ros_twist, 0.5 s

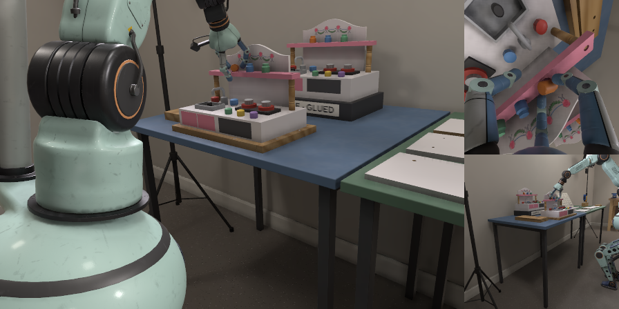R 561 336 952, 49 22 -84, 77 34 54, 51, tips 0 -45 147, 24 14 147, -24 14 147. Base. Camera -242 -501 1060, 64 70 -32, 72 -69 -7

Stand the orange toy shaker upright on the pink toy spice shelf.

twist: {linear: {x: 0.003, y: 0.000, z: -0.008}, angular: {x: 0.00, y: 0.00, z: 0.00}}
gripper: {position: 0.050}
thumb: {thumb_x: 0.000, thumb_y: 0.000, thumb_z: 0.000}
index: {index_x: -0.004, index_y: -0.003, index_z: 0.001}
middle: {middle_x: 0.005, middle_y: -0.001, middle_z: 0.000}
cmd_vel: {linear: {x: 0.000, y: 0.000}, angular: {z: 0.000}}
